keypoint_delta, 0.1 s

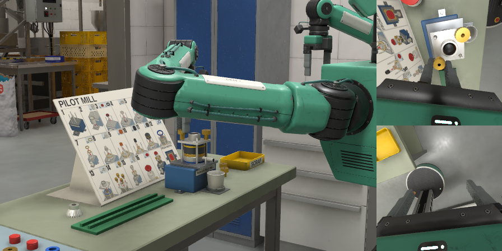R 440 135 1860, 0 100 0, 69 0 72, 110. L -17 267 1502, 0 100 0, 60 0 -80, 24. Camera 440, 0 17 99, 100 0 0

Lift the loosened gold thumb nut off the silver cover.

R500501500 L500499500493500526508500473
